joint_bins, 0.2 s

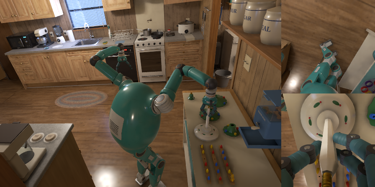R joints 133 4 96 130 66 90 120, 291 -420 187, 0 0 -100, 69 -72 0, 8, tips 0 -15 146, 12 15 147, -12 7 146. L joints 76 146 -54 111 -52 93 -32, 237 524 270, 0 0 -100, 89 -46 0, 126, tips 0 75 145, 12 -74 147, -12 -74 147. Torso joints 435. Base. Camera -594 -950 1000, 48 71 -53, 78 -61 -12

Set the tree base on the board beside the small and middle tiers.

130 129 125 127 125 130 128 29 128 125 128 128 131 128 128 131 128 128 128 128 128 128 128 128 255 128 128 128 128 128 128 128 128 128 128 128 128 128
